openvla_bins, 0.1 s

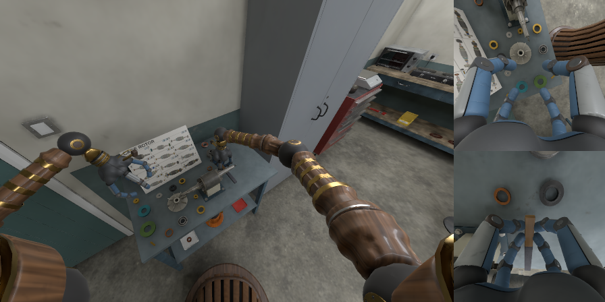R -36 102 1061, -1 70 72, 99 10 -8, 24, tips 0 -23 176, 21 3 175, 2 21 175, -21 -3 175. L -397 151 700, 42 62 66, 80 8 -59, 79, tips 0 49 179, 50 0 179, 0 -50 179, -49 0 179. Base. Head 0 46. Camera 895, 0 -69 -72

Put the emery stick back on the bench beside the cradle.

128 129 129 128 128 128 11 128 128 128 128 128 128 128 128 128 128 128 128 128 128 128 128 128 128 104 128 128 128 128 128 128 128 128 128 128 128 128 128 128 128 128 128
